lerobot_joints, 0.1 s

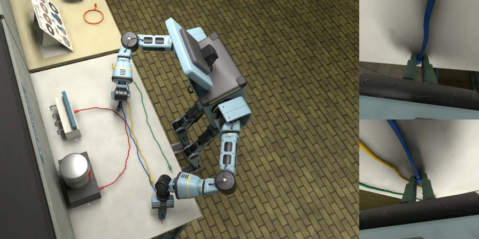R joints 111 31 -111 96 -99 101 -8, 466 -259 21, -14 -52 -84, 96 -26 0, 13. L joints 106 65 -106 98 -131 80 -64, 508 520 18, 19 55 -81, -95 32 -1, 13. Torso joints 440. Base. Camera 773 802 1725, -30 -40 -87, -91 40 13
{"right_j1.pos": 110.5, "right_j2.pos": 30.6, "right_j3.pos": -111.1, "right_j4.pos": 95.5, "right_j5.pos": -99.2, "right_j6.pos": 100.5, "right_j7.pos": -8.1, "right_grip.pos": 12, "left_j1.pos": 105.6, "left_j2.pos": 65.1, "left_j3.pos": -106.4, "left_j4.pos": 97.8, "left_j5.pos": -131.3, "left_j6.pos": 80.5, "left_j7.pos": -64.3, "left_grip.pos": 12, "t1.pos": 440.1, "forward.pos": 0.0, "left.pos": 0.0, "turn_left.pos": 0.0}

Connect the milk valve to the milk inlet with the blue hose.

{"right_j1.pos": 112.7, "right_j2.pos": 29.3, "right_j3.pos": -109.8, "right_j4.pos": 94.7, "right_j5.pos": -97.8, "right_j6.pos": 102.4, "right_j7.pos": -10.5, "right_grip.pos": 0, "left_j1.pos": 107.4, "left_j2.pos": 65.2, "left_j3.pos": -105.3, "left_j4.pos": 100.6, "left_j5.pos": -130.2, "left_j6.pos": 84.0, "left_j7.pos": -64.0, "left_grip.pos": 0, "t1.pos": 440.3, "forward.pos": 0.0, "left.pos": 0.0, "turn_left.pos": 0.0}
